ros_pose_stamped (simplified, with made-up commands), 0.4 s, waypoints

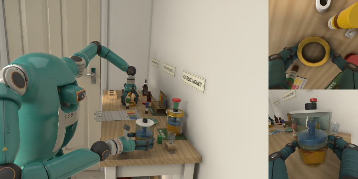R 484 0 45, 54 84 -10, 84 -54 1, 78, tips 0 -49 145, 12 46 147, -12 46 147. L 281 582 17, 0 0 -100, 73 69 0, 81, tips 0 51 145, 12 -47 146, -12 -47 146. Base. Camera 608 -835 466, -20 95 -23, 98 22 4
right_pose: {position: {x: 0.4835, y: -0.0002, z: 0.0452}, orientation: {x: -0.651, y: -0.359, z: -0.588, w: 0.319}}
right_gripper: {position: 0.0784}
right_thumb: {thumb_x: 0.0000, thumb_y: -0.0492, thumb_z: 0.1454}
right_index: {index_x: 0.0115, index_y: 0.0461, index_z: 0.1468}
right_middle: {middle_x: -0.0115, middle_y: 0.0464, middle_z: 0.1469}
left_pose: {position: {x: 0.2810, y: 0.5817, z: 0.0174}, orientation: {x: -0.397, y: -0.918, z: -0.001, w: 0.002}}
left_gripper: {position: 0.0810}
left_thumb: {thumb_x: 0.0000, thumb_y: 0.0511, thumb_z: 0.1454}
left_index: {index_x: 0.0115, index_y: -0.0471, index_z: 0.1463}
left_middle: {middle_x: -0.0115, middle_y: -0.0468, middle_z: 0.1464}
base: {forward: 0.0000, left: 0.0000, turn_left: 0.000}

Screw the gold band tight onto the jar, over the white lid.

right_pose: {position: {x: 0.4833, y: -0.0001, z: 0.0453}, orientation: {x: -0.650, y: -0.358, z: -0.589, w: 0.319}}
right_gripper: {position: 0.0588}
right_thumb: {thumb_x: 0.0000, thumb_y: -0.0017, thumb_z: 0.1323}
right_index: {index_x: 0.0115, index_y: 0.0082, index_z: 0.1388}
right_middle: {middle_x: -0.0115, middle_y: 0.0089, middle_z: 0.1389}
left_pose: {position: {x: 0.2809, y: 0.5817, z: 0.0174}, orientation: {x: -0.397, y: -0.918, z: -0.001, w: 0.002}}
left_gripper: {position: 0.0640}
left_thumb: {thumb_x: 0.0000, thumb_y: 0.0001, thumb_z: 0.1303}
left_index: {index_x: 0.0115, index_y: -0.0066, index_z: 0.1374}
left_middle: {middle_x: -0.0115, middle_y: -0.0071, middle_z: 0.1375}
base: {forward: 0.0000, left: 0.0001, turn_left: 0.000}
